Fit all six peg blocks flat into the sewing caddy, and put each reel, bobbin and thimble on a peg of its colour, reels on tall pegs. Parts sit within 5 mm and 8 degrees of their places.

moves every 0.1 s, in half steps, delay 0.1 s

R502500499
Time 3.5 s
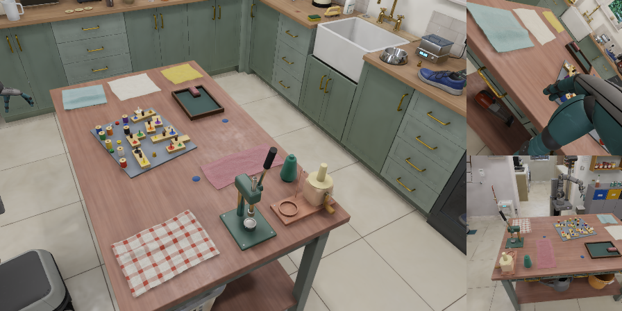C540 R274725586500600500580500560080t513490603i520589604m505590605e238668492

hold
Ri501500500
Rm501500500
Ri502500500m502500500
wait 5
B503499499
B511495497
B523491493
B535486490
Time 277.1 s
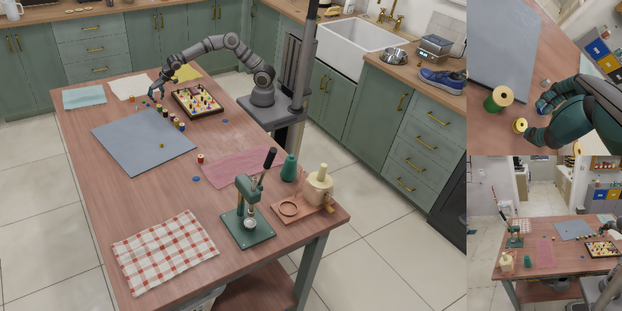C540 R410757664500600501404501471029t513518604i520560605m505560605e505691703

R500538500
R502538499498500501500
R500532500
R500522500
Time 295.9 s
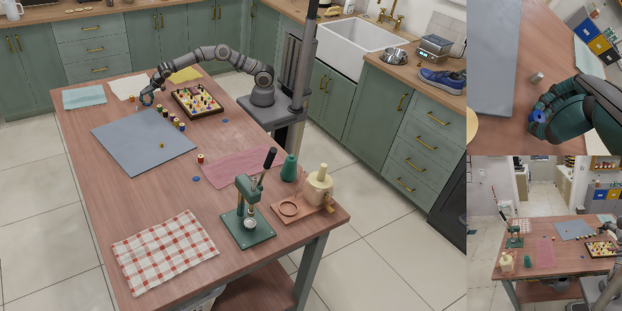C540 R396766666500600500401500488013t513526604i520553605m505552605e495704697

R512428502i499498500
R539420499500506500500
R571426499500508500500t500505499
R600450500500510500500
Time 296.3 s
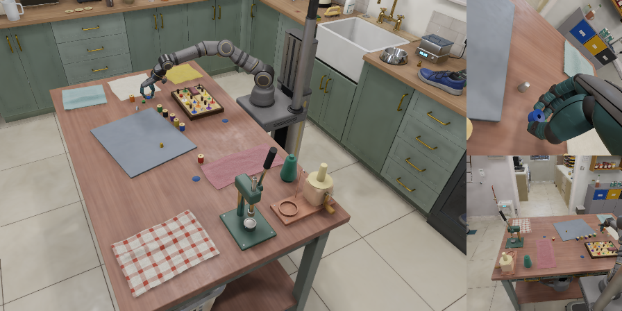C540 R400753666500600500400500490013t513527604i520554605m505552605e498698697

R615476500500508500500
R624494501499510498500
R626500500499510498500
R626502500499510498500
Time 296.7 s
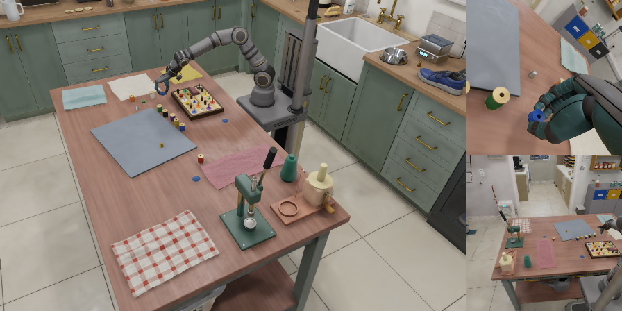C540 R421748666499600500400499496013t513527604i520554605m505552605e515681698

R626502500499510498500
R626502500501510497500
R621504500501510497500
R608512501
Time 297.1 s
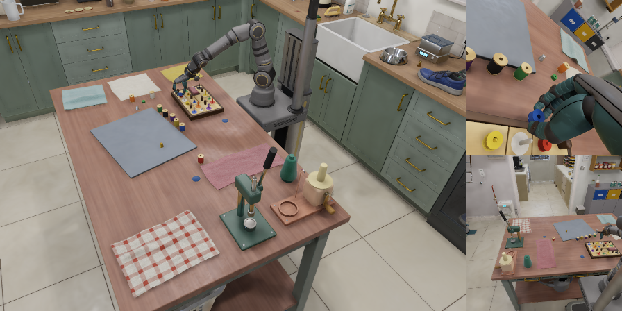C540 R444749666499600499400499502013t513527604i520554605m505552605e535670694

R589520500499506498500
R556528500
R528530499
R507522501
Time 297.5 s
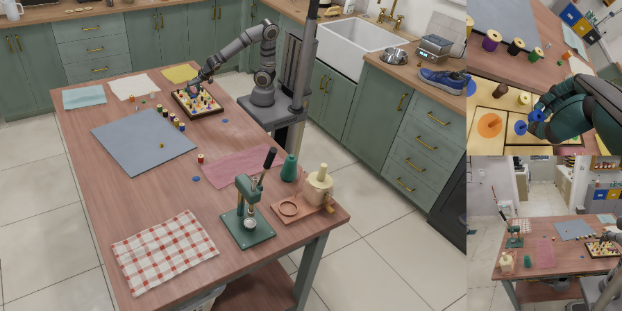C540 R459752666499600499400500506013t513527604i520554605m505552605e551668688

hold
hold
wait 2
R500502500502500504500
R503506501502500506500
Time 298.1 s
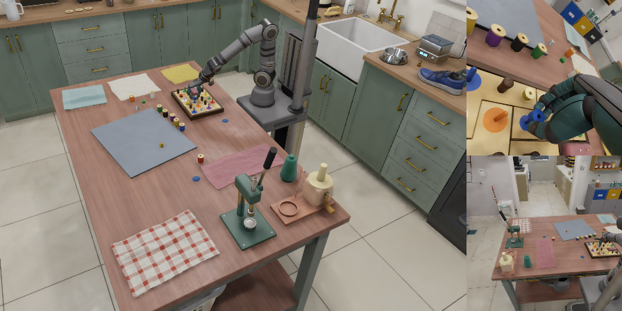C540 R460754666500600499400500506013t513527604i520554605m505552605e551668688

R503508501
R501508502
R498510501
R498510501
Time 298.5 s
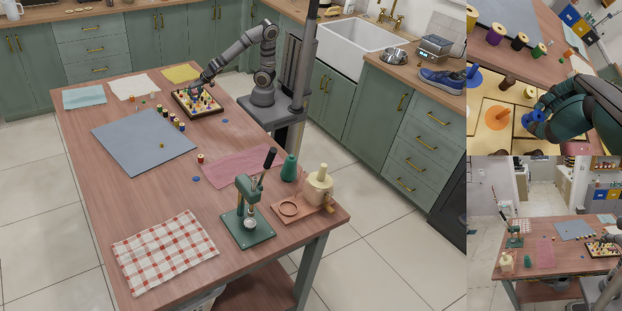C540 R460756666498600500400497506013t513527604i520554605m505552605e551668688

R498512501t499505499i500496499
R498512501
R500512500
R499510498
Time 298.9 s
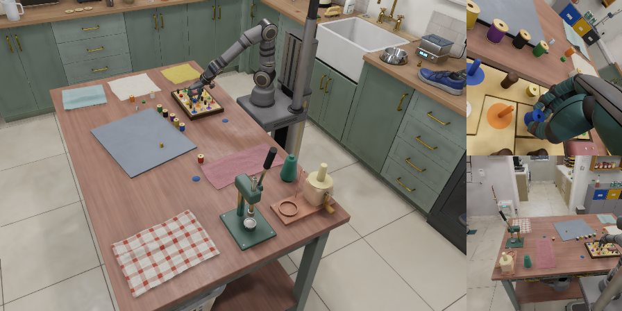C540 R460758667498600500400498506013t513527604i520553605m505552605e550668688

R500508500
R498504501
hold
hold
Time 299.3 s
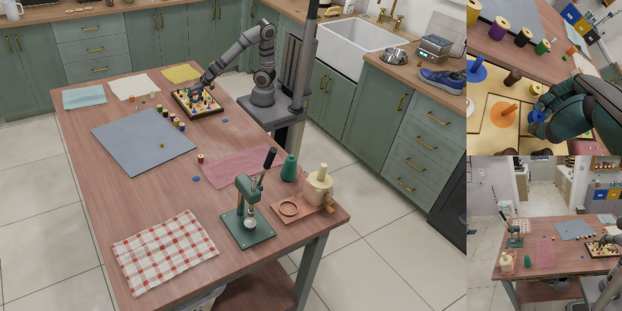C540 R460759666498600500400498506013t512527604i520553605m505552605e549668689

R498498501t500503499i500499499m500499499
R500496500t500501500i500500501m500499500
Rt500499500i500501500m500501500
Rt500498500i500502500m500502500
Rt500497500i500502500m500503500
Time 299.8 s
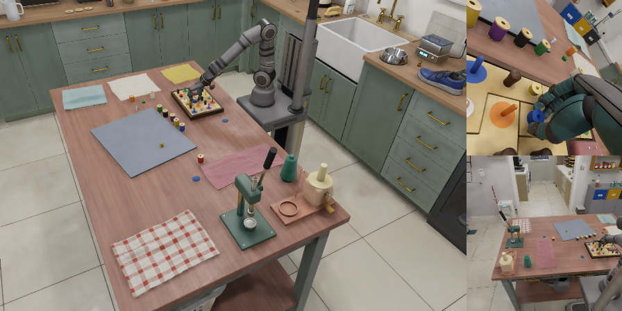C540 R460759666498600500400498506014t512526605i521554606m505552605e549668688

R498498501t500497500i500503500m500503500
R498490501t500495500i500504500m500505500
R496478500501500502500
R482462499t501497500m500503500
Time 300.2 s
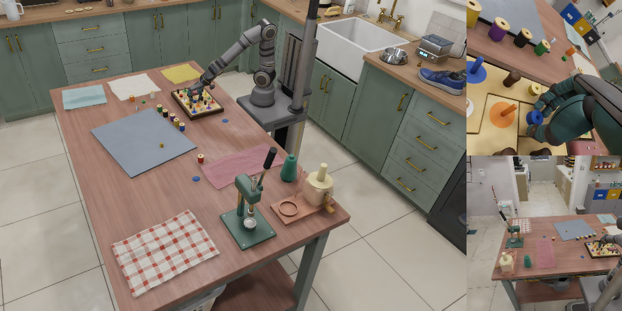C540 R460758666498600500400498506021t512522605i521557606m505556605e549668688

R464450496501500502500
R432456492500500504500
R404472488500500506500
R385490485499500509500e389520546
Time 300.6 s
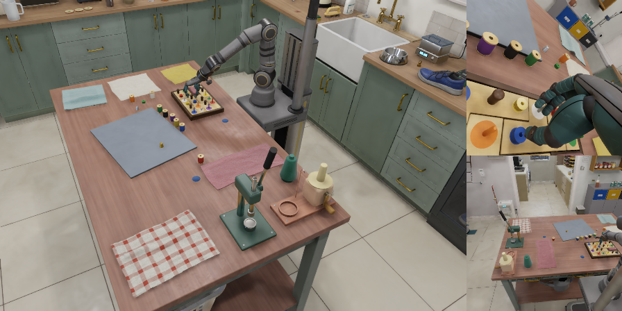C540 R454750665496600501400496506026t513520605i521559606m505559605e548668689

R379496485500500511500
R379498485500500511500
R379500485500500511500
R380502483500498511500
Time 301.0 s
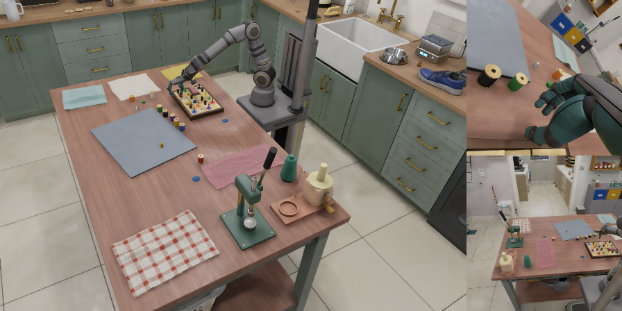C540 R433749663491600501401491506027t513520605i521559606m505559605e528673696

R380502483501498513500
R380500483501498513500
R378500483501500513500
R378502483500500511500
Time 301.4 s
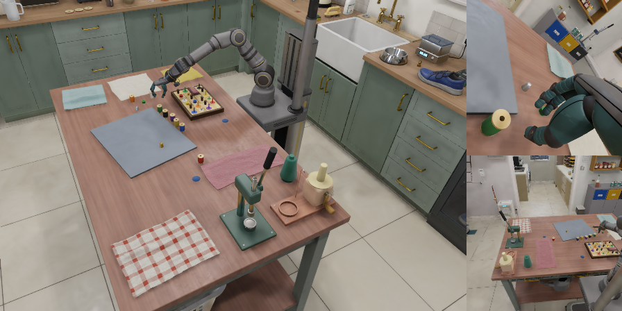C540 R411749659485599501401485505027t513520605i521559606m505559605e510684696

R385508485500500511500
R403524486
R426538489501500508500
R456542494
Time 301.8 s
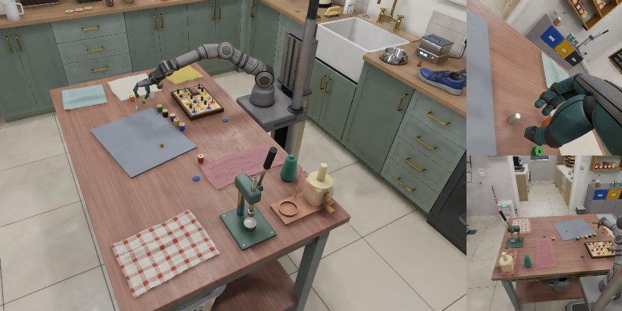C540 R390751657480598501402480505027t513520605i521559606m505559605e496701690

R479534496
R495520498
hold
hold
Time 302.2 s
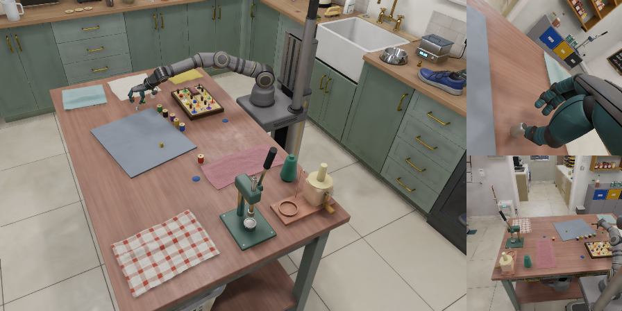C540 R384757656478597502403478505027t513520605i521559606m505559605e492710686

hold
R500506500i499499500
R500514500
R500526500e494512507
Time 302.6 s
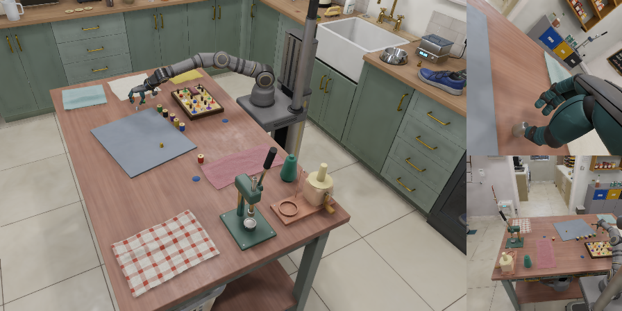C540 R384758656477597502403477505026t513520605i520559606m505559605e492710686

R498532501498498501500t500501500e495514509
R499530503
R500524500
R502514499
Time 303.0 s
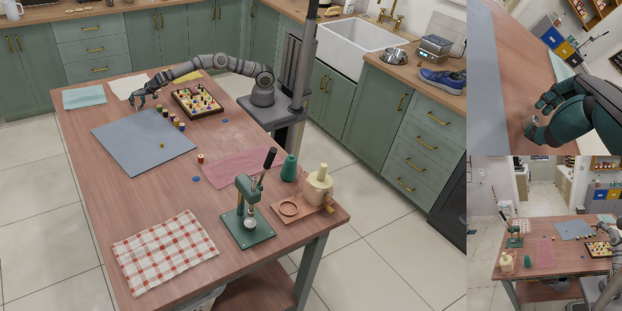C540 R384764656477597501403477504026t513520605i520558606m505559605e492712687

hold
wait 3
R500500500t500503500i500497500m500497500
R500504500t500505500i500494500m500495500
hold
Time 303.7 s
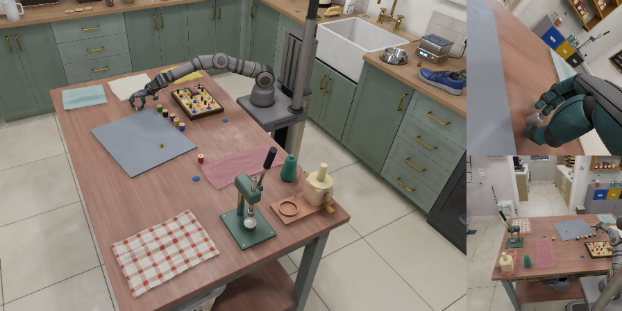C540 R384765656477597501403477504024t513521605i520558606m505559605e492712687

Rt500504500i500495500m500495500
Rt500501500i500499500m500499500
Rt500505499i500497499m500498499
Rt500502500i500499500m500498500
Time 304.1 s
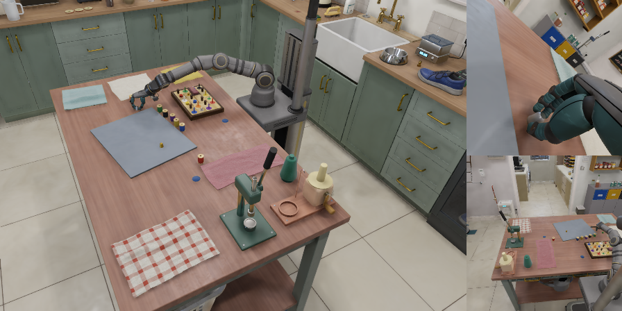C540 R384766655477597501403477504014t513526605i520552606m505553605e491712687

Rt500502499i500498499
Rt500504498i500497499m500498499
Rt500504499
Ri500498500m500498499
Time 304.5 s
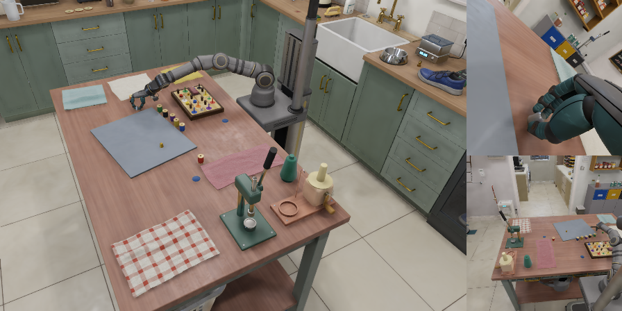C540 R384766656477597501403477504011t513527604i520550605m505552605e491712687

hold
Rt500504499
hold
hold
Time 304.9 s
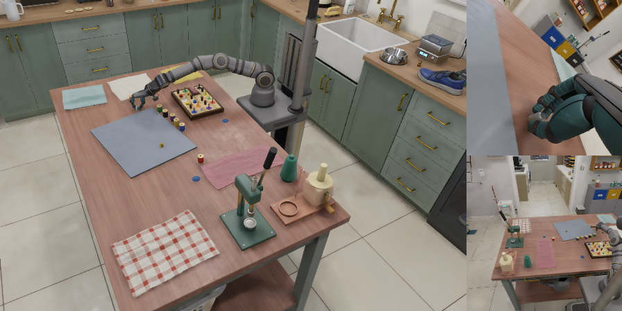C540 R384766656477597501403477504011t513527604i520550605m505552605e491712687

Rt500504499i500498499m500497499
hold
Rt500505499
hold
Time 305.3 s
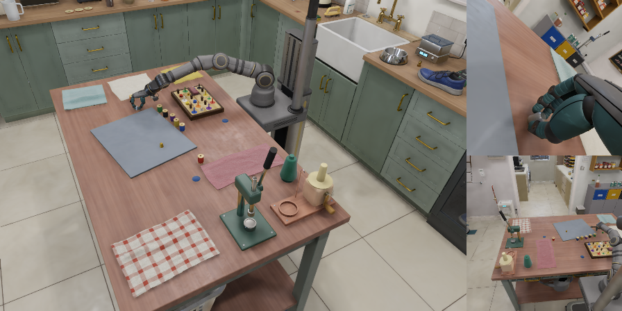C540 R384766656477597501403477504010t513528604i520550605m505552605e491712687

Ri499498500
R501492502
R501482502
R504462500499502498500
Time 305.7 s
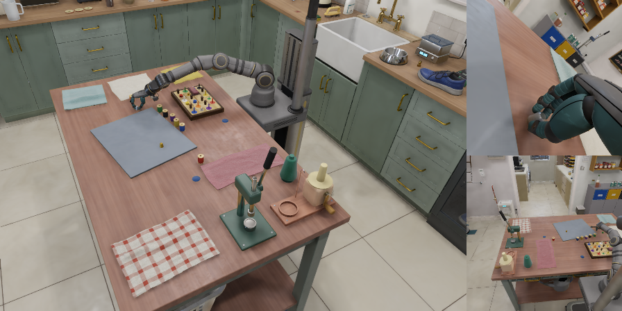C540 R384765656477597501403477504010t513528604i520550605m505552605e492712687

R508440499
R529426497500504500500t501505498i500497499
R558428493500508500500
R589446491500512500500t501506498m500497499
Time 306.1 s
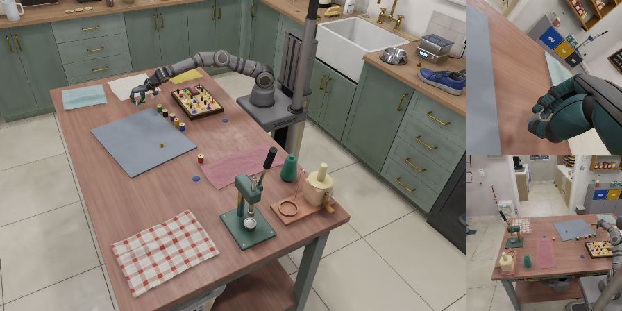C540 R386756655478597501403478506010t513528604i520550605m505552605e493707688

R610468489499514498500e569398510
R619488490501516497500e576410505
R623498488501516497500
R623500488501516497500
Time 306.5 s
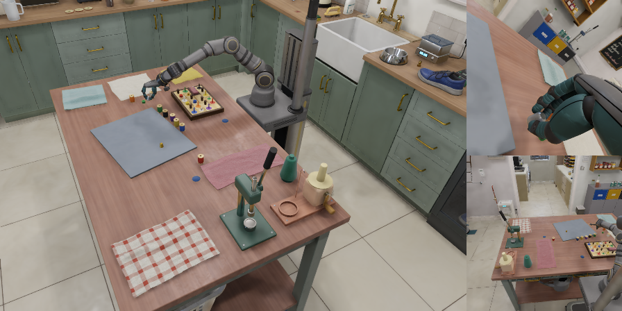C540 R404749654477597503404477514010t513528604i520549605m505551605e506688690

R623500488499516498500
R623498488499516498500
R623498488500516496500
R622498486500514496500
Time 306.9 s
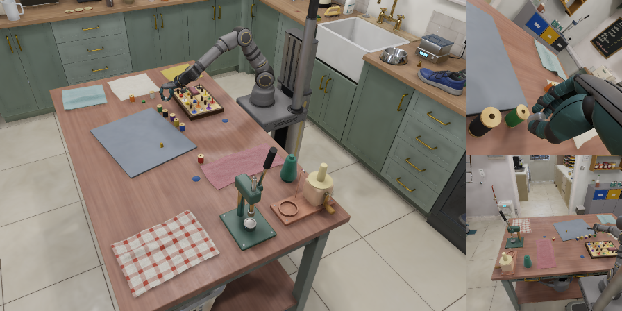C540 R427749652478597505405477523010t513528604i520549605m505551605e521677688

R622500486500514496500
R622500486501516497500
R620500487501516497500
R612504488499514498500
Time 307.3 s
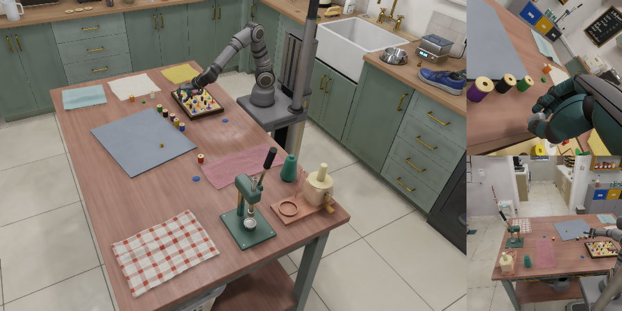C540 R449748650480598507408479532010t513528604i520549605m505551605e536671687

R600512491499510498500
R574520491
R543526493501502497500
R516524498
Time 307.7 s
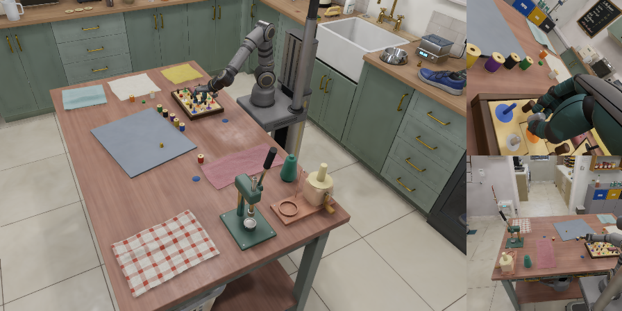C540 R468750648480598508410479538010t513528604i520549605m505551605e547669687

hold
hold
hold
hold
hold
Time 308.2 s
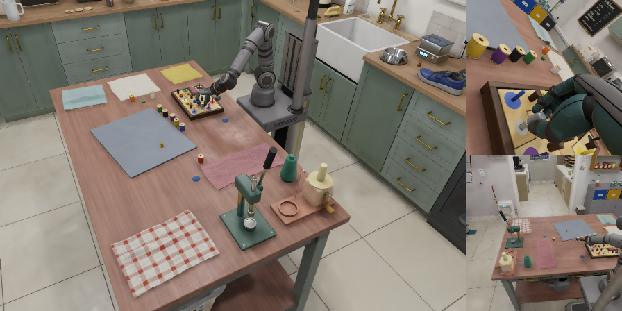C540 R471753648481598508410479538010t513528604i520549605m505551605e546669686

R497500499
R496500500
hold
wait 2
R498502501
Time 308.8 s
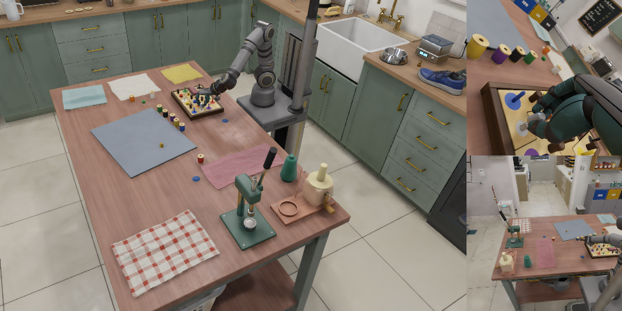C540 R470753648481598508410479538010t513528604i520549605m505551605e546669686

R498504501498500496500
R498508501496500495500
R498510501
R500510500
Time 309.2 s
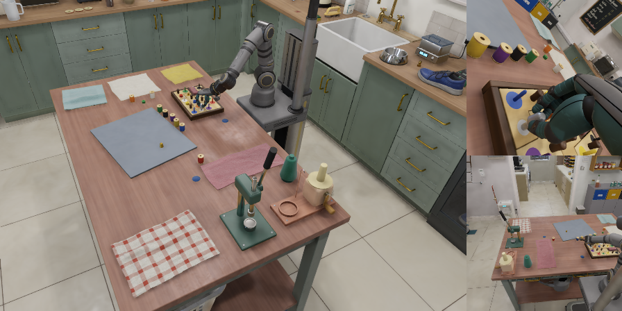C540 R470754648483598507410482539010t513528604i520549605m505551605e545669686

R500510500
R500510500
R498512501
R498512501
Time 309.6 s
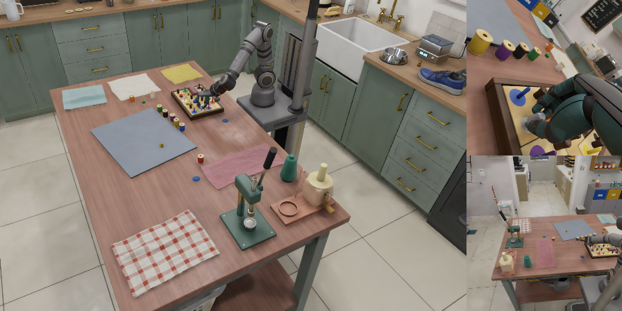C540 R470756648483598506410482539010t513528604i520549605m505551605e544669686

R498512501
R498512501
hold
hold
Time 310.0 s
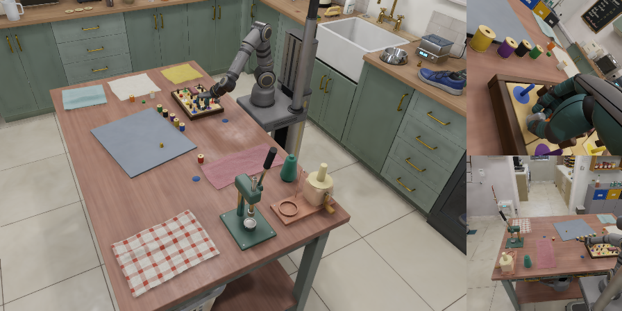C540 R470758648483598506410482539010t513528604i520549605m505551605e542669686

hold
R499498503t501503499i499498499m500498499
Rt500499500i500499500m500499500
R498498501i500501500m500501500
Rt500499500i500502500m500502500
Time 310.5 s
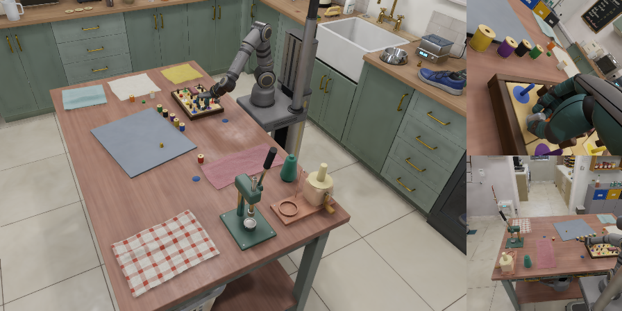C540 R470758648483598506410482539010t513527604i520549605m505551605e542669686

Rt500498500i500503500m500503500
R500496500t500497500i500503500m500503500
R500488500t500495500i500507500m500505500
R497476499
